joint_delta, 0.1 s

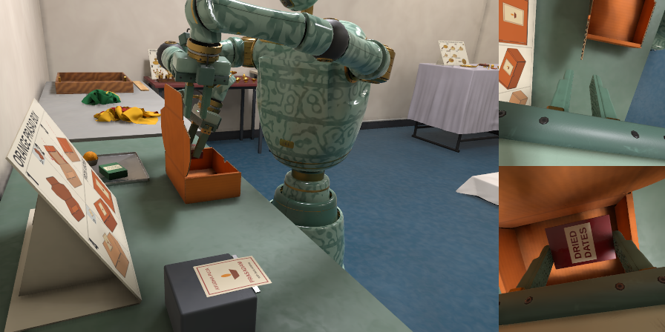R joints 99 20 -98 105 -150 110 75, 517 -73 97, 34 -16 -93, -40 -91 1, 79. L joints 114 9 -95 37 -106 114 -126, 658 107 252, -3 -23 -97, -89 45 -8, 24. Torso joints 250. Base. Camera 1199 737 428, -71 -62 -34, -67 74 4

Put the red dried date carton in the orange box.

R499501501501500499499497 L500501500501500499501500 B500500500
